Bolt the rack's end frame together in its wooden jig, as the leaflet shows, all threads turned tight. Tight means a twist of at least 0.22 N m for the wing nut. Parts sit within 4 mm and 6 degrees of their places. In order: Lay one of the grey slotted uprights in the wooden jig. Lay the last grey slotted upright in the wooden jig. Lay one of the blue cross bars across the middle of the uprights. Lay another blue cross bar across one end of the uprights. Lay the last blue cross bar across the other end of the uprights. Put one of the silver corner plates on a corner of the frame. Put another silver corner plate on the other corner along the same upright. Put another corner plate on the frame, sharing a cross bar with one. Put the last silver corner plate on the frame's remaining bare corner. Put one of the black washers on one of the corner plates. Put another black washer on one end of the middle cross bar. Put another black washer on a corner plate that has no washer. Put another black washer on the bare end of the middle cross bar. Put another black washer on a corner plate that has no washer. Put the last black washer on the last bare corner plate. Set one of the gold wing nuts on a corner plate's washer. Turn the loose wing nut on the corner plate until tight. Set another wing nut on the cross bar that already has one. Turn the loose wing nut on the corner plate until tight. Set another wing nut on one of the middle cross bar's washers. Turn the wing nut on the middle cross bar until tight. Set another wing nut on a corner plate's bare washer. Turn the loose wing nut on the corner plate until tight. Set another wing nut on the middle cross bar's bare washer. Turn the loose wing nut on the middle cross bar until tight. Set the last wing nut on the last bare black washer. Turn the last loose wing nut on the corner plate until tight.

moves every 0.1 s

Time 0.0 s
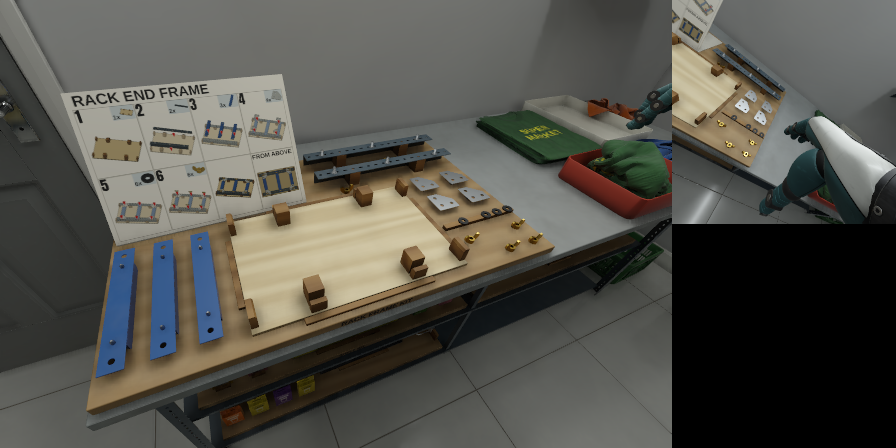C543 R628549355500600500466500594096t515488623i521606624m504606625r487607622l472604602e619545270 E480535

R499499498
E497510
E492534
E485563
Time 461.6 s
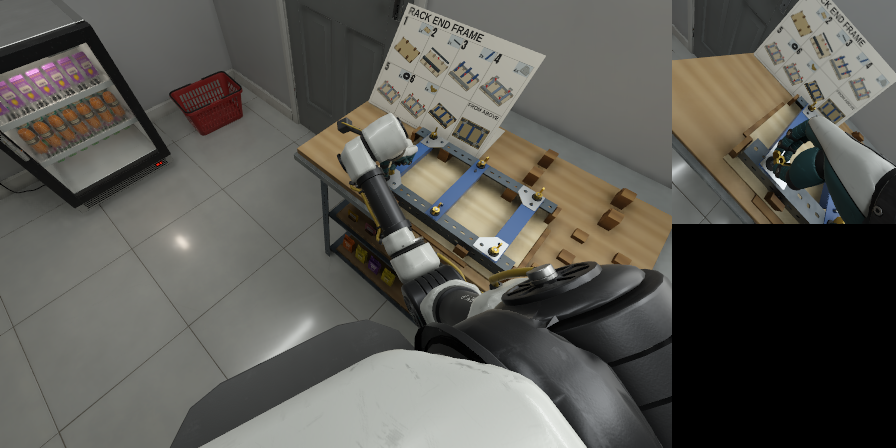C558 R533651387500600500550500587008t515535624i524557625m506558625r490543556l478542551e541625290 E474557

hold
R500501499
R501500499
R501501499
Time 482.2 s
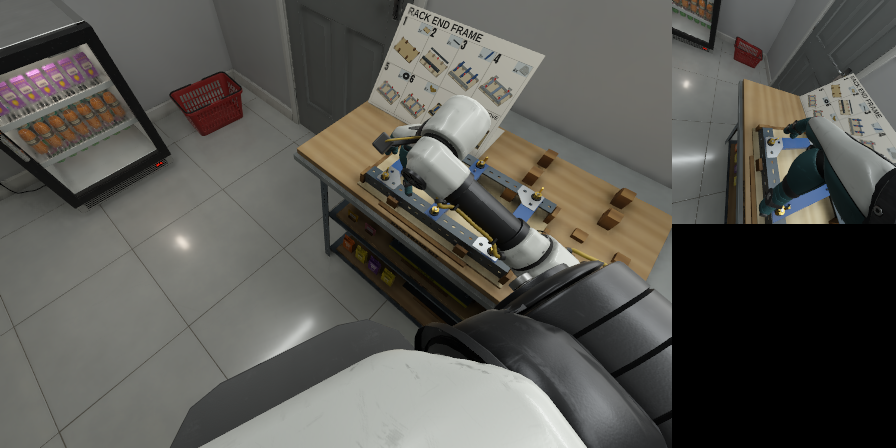C558 R534624361500600501483499599096t515487623i523606624m506607625r490540566l479539559e588609284 E474557

R500497475499513500500
R499499489
hold
hold
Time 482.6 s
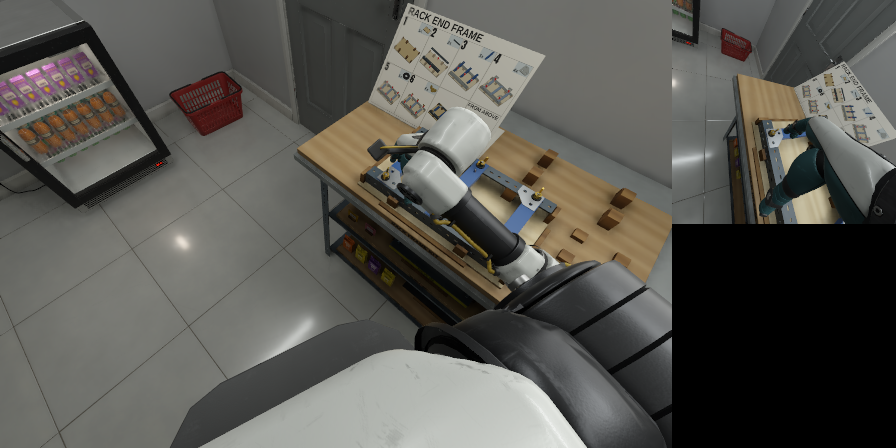C558 R534624356500600500491500600096t515487623i523606624m506607625r490540566l479539559e586612280 E474557

R498499500500500500500
hold
R498499499
hold
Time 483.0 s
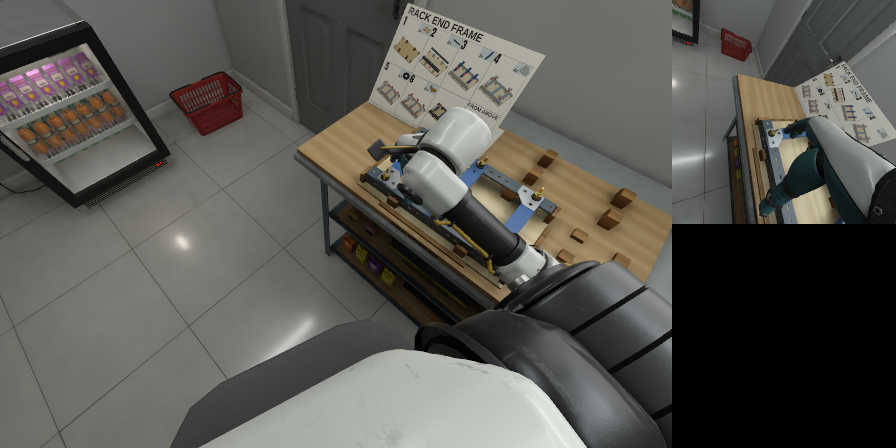C558 R534624356500600500491500600096t515487623i523606624m506607625r490540566l479539559e586612280 E474557

hold
hold
hold
hold
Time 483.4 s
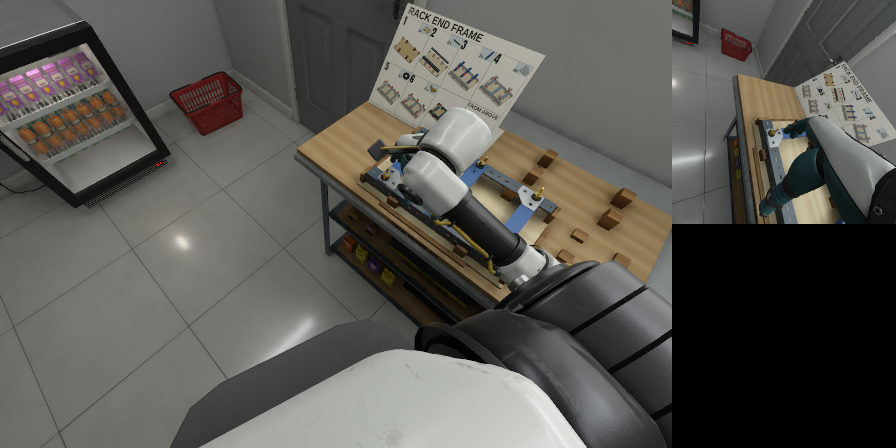C558 R534624356500600500491500600096t515487623i523606624m506607625r490540566l479539559e586612280 E474557

hold
hold
hold
hold
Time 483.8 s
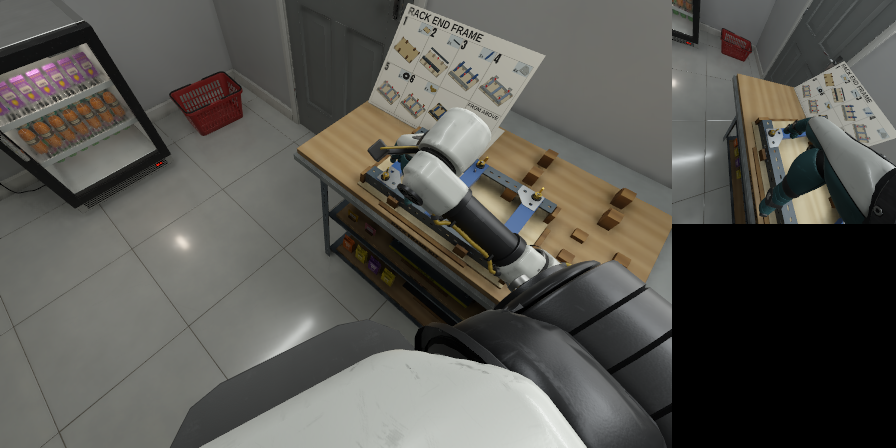C558 R534624356500600500491500600096t515487623i523606624m506607625r490540566l479539559e586612280 E474557

done
